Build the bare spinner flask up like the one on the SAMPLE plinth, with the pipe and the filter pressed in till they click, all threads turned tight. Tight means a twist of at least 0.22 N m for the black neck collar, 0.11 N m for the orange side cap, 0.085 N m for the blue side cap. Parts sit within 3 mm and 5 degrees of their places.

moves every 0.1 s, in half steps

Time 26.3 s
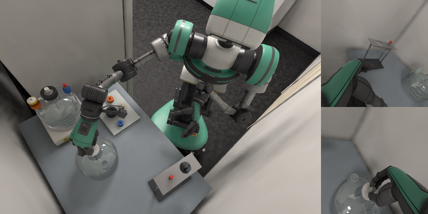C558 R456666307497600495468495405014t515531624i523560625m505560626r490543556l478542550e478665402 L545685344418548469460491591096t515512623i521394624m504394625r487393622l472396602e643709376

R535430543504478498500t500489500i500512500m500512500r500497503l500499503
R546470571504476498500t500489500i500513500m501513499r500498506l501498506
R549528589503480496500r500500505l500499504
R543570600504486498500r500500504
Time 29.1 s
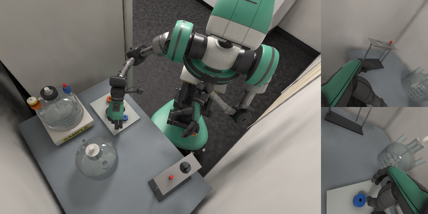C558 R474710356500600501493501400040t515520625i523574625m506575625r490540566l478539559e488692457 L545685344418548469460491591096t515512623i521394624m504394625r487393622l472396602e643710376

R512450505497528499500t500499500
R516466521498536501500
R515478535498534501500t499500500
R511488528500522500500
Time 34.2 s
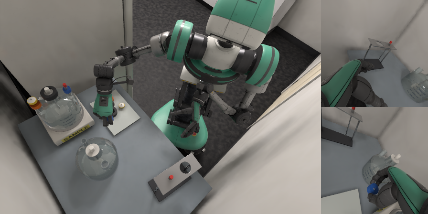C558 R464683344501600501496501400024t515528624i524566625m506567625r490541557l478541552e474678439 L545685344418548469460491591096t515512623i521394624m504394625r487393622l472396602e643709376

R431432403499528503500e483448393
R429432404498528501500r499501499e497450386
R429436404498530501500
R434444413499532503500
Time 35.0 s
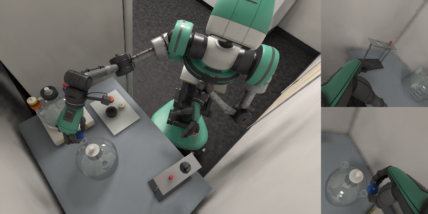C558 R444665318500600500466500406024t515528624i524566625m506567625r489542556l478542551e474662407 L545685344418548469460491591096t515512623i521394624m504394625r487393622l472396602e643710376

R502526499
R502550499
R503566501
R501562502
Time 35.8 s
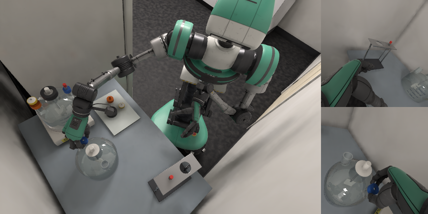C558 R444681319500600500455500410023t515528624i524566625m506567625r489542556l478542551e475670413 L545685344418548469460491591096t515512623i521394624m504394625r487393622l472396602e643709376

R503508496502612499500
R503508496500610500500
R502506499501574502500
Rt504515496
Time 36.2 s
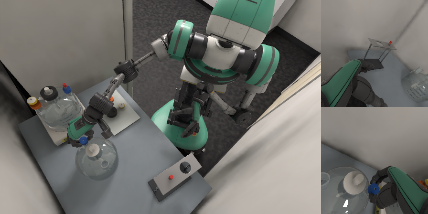C558 R444681318500600499409499458023t512529624i524566625m507568625r490543556l478542551e479671405 L545685344418548469460491591096t515512623i521394624m504394625r487393622l472396602e643710376

hold
hold
Rt502508498i499496499m500496499
R502502499t499500500i500499500m500500501
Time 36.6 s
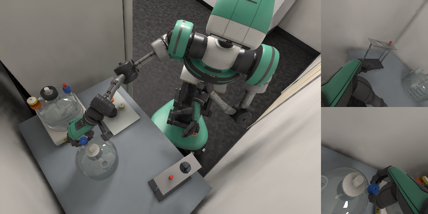C558 R444681318499600499408499460024t514529624i524566625m507568625r490543556l478542551e480671404 L545685344418548469460491591096t515512623i521394624m504394625r487393622l472396602e643710376

R503482501t499499500i500501500m500501500
R501460502t499498500i500501500m500502500
R501462502t500498500i500502500m500502499
Rt500497500i500503500m500502500
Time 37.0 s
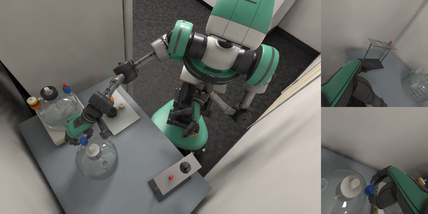C558 R444675318500600500408500460028t513527624i524568625m507571625r490543556l478542551e479668402 L545685344418548469460491591096t515512623i521394624m504394625r487393622l472396602e643710376

Rt501495500i500504500m500502500r500498503l500499501
Ri499504500r500499503l501498505
R500498500500496500500t502503500i499497500m500497500r500498510l501498508
R498498501500470500500t502510500i499490500m500491500
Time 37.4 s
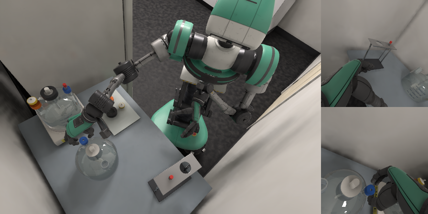C558 R444675318500600500409500459034t514523624i524571625m507572625r490541560l479540556e479668402 L545685344418548469460491591096t515512623i521394624m504394625r487393622l472396602e643710376

R496496502500440500500t501501500i500498500m499499500r500499506
R495498503500422500500t501506499i500498499m499496499r500500501l501500500
R496498502499418498500t500501500i500497500m500496500l500500501
R496500502499418498500i500496500m500495500
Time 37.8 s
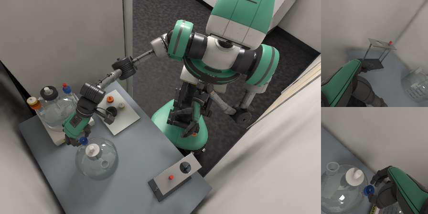C558 R444675319500600500437500422021t515530624i524566625m506566625r490541566l479539559e476669409 L545685344418548469460491591096t515512623i521394624m504394625r487393622l472396602e643710376

R498498501500418500500t500501501m500496501l500500501
R498500501500418500500t500503501i500497500m500496500
R498498501499418498500m500497500
R496498502499418498500t500505499i500497500m500497499l500500499
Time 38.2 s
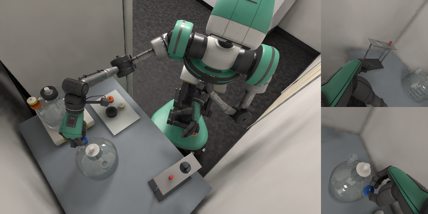C558 R443675319500600501490501400014t515532625i524561625m506561625r490541566l479539560e475666409 L545685344418548469460491591096t515512623i521394624m504394625r487393622l472396602e643710376

R496500502498424501500t500501500i500499500m500499500
R498510501498450501500
R498518501500488500500t500499500m500501500l501500500
R500516500500546500500
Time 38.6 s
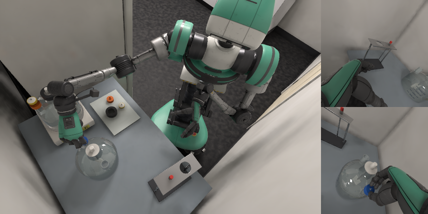C558 R443676319500600500525499403012t515533625i524560625m506560625r490541566l478539559e476662405 L545685344418548469460491591096t515512623i521394624m504394625r487393622l472396602e643710376

R501512502503594501500m500501500
R503512501503622501500
R504512498501628502500
R504512498500628500500i500502501
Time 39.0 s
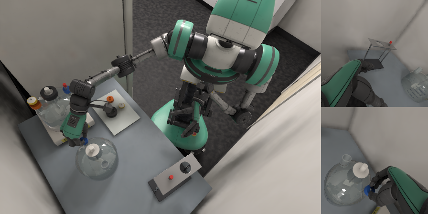C558 R444676319500600500453500412012t515533624i524559625m506561625r490541566l479539559e475669411 L545685344418548469460491591096t515512623i521394624m504394625r487393622l472396602e643710376

R503512496500628500500
R501510497502628499500m500500501
R500508496503614501500i501503501
R501498497503532501500i501504501
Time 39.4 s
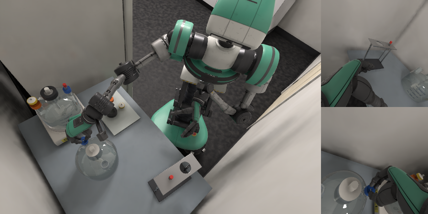C558 R444677318500600499403500477011t515533624i523558625m506560625r490541566l479539559e481668399 L545685344418548469460491591096t515512623i521394624m504394625r487393622l472396602e643710376

R502492499503440501500e476502540
R498490505500386500500i500503501
R498492508497374499500i500500501
R498494505497374499500i500499500
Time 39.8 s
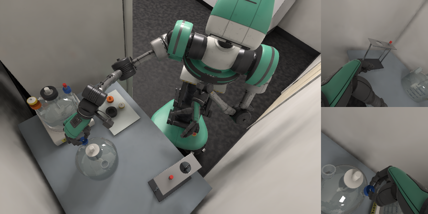C558 R444675319500600501433501426013t515533624i524562626m506561626r490541566l479539559e476668409 L545685344418548469460491591096t515512623i521394624m504394625r487393622l472396602e643710376

R498496501498374501500i500498499
R495496498497374499500
R495498498497382499500
R497508499497422499500
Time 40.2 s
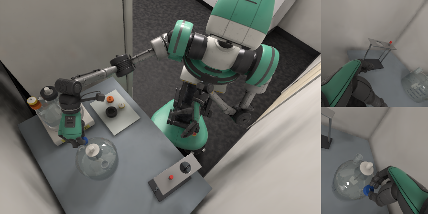C558 R443675319500600501512501401012t515533624i524560625m506561626r490541566l479539559e475663407 L545685344418548469460491591096t515512623i521394624m504394625r487393622l472396602e643710376

R498518501498474501500
R501516502500542500500
R502512504503596501500
R503512501503622501500
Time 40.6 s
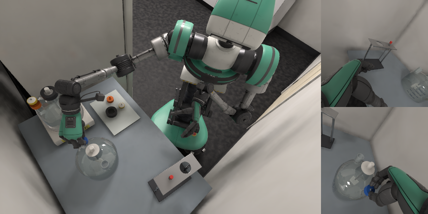C558 R443676319500600500495500400012t515533624i524560625m506561625r490541566l479539559e475666410 L545685344418548469460491591096t515512623i521394624m504394625r487393622l472396602e643710376

R504514498500628500500
R504512498500628500500
R504512498502628499500
R503510496502628499500i500501501
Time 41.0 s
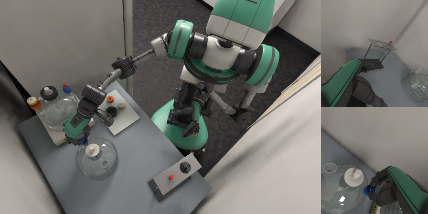C558 R444677319500600499420500440012t515533624i524560625m506560625r490541566l479539559e477669408 L545685344418548469460491591096t515512623i521394624m504394625r487393622l472396602e643710376

R503508496501614502500
R503500496501532502500
R502492499502440499500i500503501m501500500
R498492505502386499500
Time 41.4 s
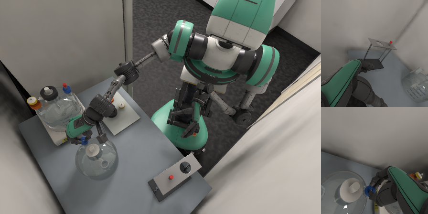C558 R444676318501600501408501462012t515533624i524560626m506561626r490541566l479539559e479668402 L545685343418548469460491591096t515512623i521394624m504394625r487393622l472396602e643710376

R497492506500374500500i500501500
R497494504497374499500i500499500
R498496501497374499500m499500500
R496496500497374499500
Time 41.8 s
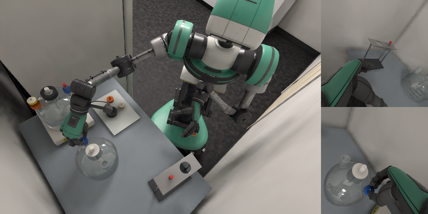C558 R444676319500600502470502405012t515533624i524561626m507560625r490541566l479539559e475667410 L545685344418548469460491591096t515512623i521394624m504394625r487393622l472396602e643710376

R496498500497382499500
R497508499496422500500
R498518501498476501500
R499516503500544500500
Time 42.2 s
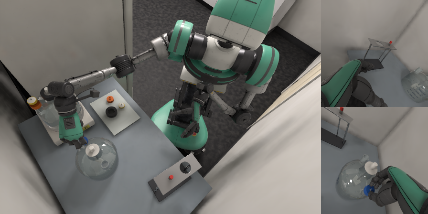C558 R443676318500600499525499403012t515533624i524560626m506560625r490541566l479539559e475662405 L545685343418548469460491591096t515512623i521394624m504394625r487393622l472396602e643710376

R499514503503594501500i500501500
R501514502501620502500
R502514499501628502500
R501514497500630500500
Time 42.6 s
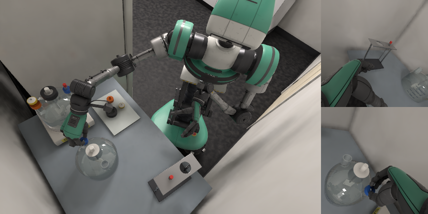C558 R444677319500600499454499411012t515533624i524560625m506560625r490541566l479539559e475669412 L545685344418548469460491591096t515512623i521394624m504394625r487393622l472396602e643710376

R501512497502630499500i500501500
R500512496503628501500
R501508497503612501500
R502498499503532501500m501501501
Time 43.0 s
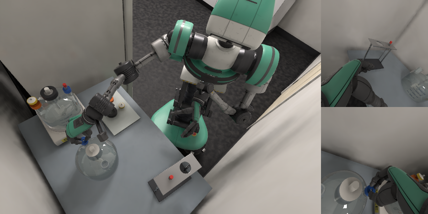C558 R444677318500600499403500476011t515533624i524559625m506560625r490541566l479539559e481668399 L545685344418548469460491591096t515512623i521394624m504394625r487393622l472396602e643710376

R501492502503442501500i500502501e476500540
R497490506500388500500i500502501
R497490506498382501500i500501500
R499494503496422502500i500499500
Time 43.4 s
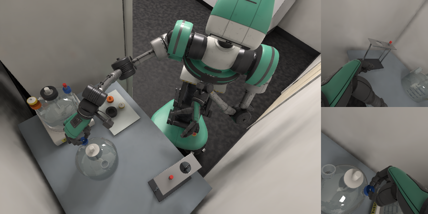C558 R444676319500600501431501428013t515533624i524562626m507561626r490541566l479539559e476668409 L545685344418548469460491591096t515512623i521394624m504394625r487393622l472396602e643710376

R500498500498468501500
R501498497
hold
hold
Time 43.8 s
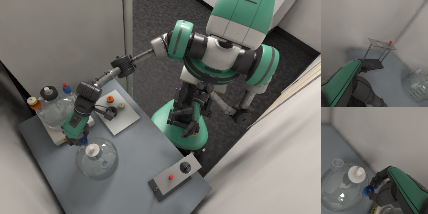C558 R444675318500600500442500418012t515533624i524560626m507561626r490541566l479539559e475668410 L545685343418548469460491591096t515512623i521394624m504394625r487393622l472396602e643710376

R499500503500450500500
R500500504500402500500
R496498505499376498500
R494498501499382498500
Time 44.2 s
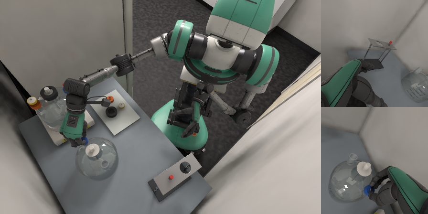C558 R444676319500600501492501400012t515533624i524560626m507561626r490541566l479539559e474665410 L545685344418548469460491591096t515512623i521394624m504394625r487393622l472396602e643710376

R497508499497422499500
R500518500498476501500
R501518502500544500500
R501512502502594499500m499500500
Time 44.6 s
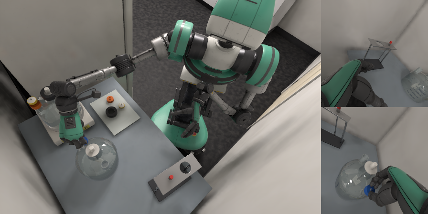C558 R443677319500600500515500401012t515533624i523559625m507560625r490541566l479539559e475663408 L545685344418548469460491591096t515512623i521394624m504394625r487393622l472396602e643710376

R503512501502622499500
R503512501503628501500i500501500
R502512499501628502500
R501512497501628502500i500501500
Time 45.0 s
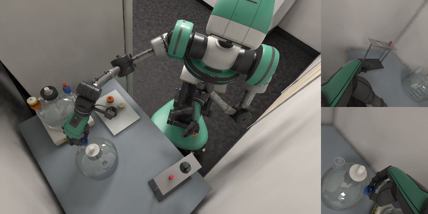C558 R444677319500600500435500424012t515533624i524560625m506560625r490541566l479539559e475668411 L545685344418548469460491591096t515512623i521394624m504394625r487393622l472396602e643710376

R501510497500630500500
R501508497502614499500
R502498499503532501500
R501490502503440501500i501502501
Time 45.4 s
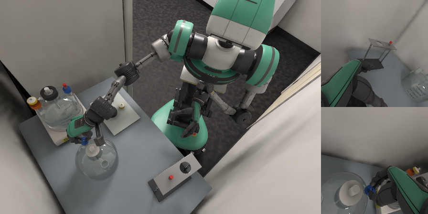C558 R444677318501600500402501478012t515533624i523560625m506560625r490541566l479539559e481667399 L545685343418548469460491591096t515512623i521394624m504394625r487393622l472396602e643710376

R497490506500386500500m501501500
R497492506497374499500
R497496504497374499500i500499500
R498496501498374501500
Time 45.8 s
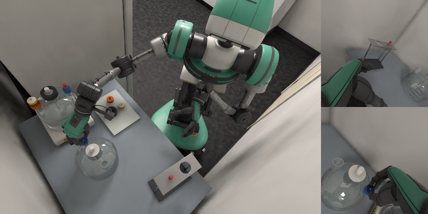C558 R444676319500600501450501413013t515533624i524561626m507561625r490541566l479539559e475668411 L545685344418548469460491591096t515512623i521394624m504394625r487393622l472396602e643710376

R496496500498374501500
R495498498497382499500
R496506500497422499500
R498516501497476499500
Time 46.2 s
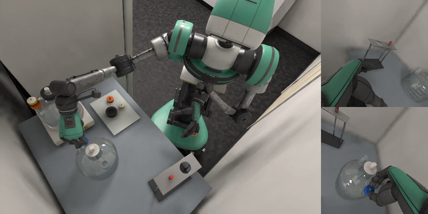C558 R443676319500600500524500403012t515533624i524560626m507561625r490541566l479539559e475662406 L545685344418548469460491591096t515512623i521394624m504394625r487393622l472396602e643710376

R501516502500544500500
R501512502503594501500
R503512501503620501500
R502512499501628502500i499501500
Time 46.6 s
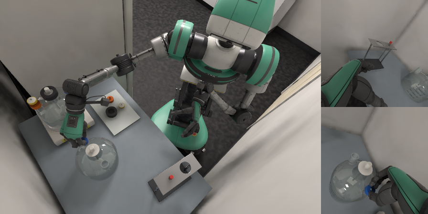C558 R444677319500600500474500403012t515533624i524559625m507561625r490541566l479539559e474667412 L545685344418548469460491591096t515512623i521394624m504394625r487393622l472396602e643710376

R501512497501630502500
R501512497501630502500
R499510498502628499500i500502501m499500501
R499506498503612501500i500502501
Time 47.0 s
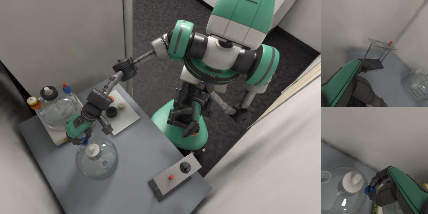C558 R444677318501600499409500459012t515533624i523559625m507560625r490541566l479539559e478668404 L545685344418548469460491591096t515512623i521394624m504394625r487393622l472396602e643710376

R500498500503532501500
R499492503501442502500
R497490506500388500500e462506576
R497492506500374500500e465496569
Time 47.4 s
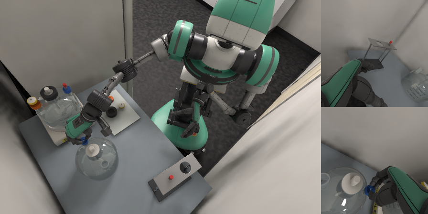C558 R444676319500600501418501443013t515533624i523561626m506560626r490541566l479539559e477668406 L545685344418548469460491591096t515512623i521394624m504394625r487393622l472396602e643710376

R499494503498372501500i500499500
R498498501497382499500
R497506499497424499500
R496516500497476499500
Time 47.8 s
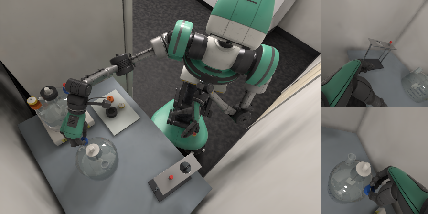C558 R444676319500600501480501402012t515533624i523560626m506560626r490541566l479539559e474666412 L545685344418548469460491591096t515512623i521394624m504394625r487393622l472396602e643710376

R500516500498542501500
R503512501500594500500m501501500
R502512499502622499500
R501512497502628499500
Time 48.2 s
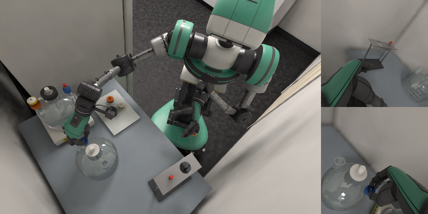C558 R444677319500600499436500424012t515533624i524560626m506560625r490541566l479539559e475668411 L545685344418548469460491591096t515512623i521394624m504394625r487393622l472396602e643710376

R500512496503630501500
R501508497503622501500i500501500
R502498499503580501500
R501490502501536502500
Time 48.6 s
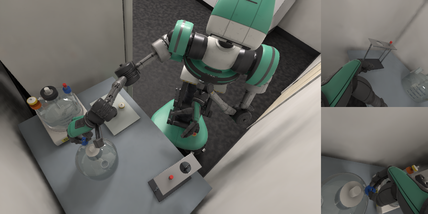C558 R445677318500600500401500489012t515533624i523560625m507561625r490541566l479539559e482666397 L545685343418548469460491591096t515512623i521394624m504394625r487393622l472396602e643710376

R499488503
hold
R500496500500500500500
hold
